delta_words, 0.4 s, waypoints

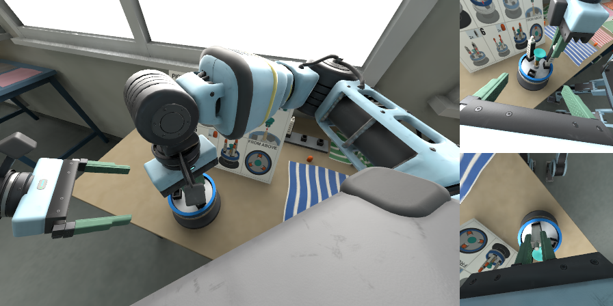R -77 315 155, 3 100 -3, -77 0 -63, 17. L -218 291 139, 72 62 32, 41 0 -91, 108. Base. Head -25 50. Camera 1280, 0 77 64, 100 0 0

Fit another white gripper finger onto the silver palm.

R down 3 away 1 close 6 L right 0 B500500500 E500500
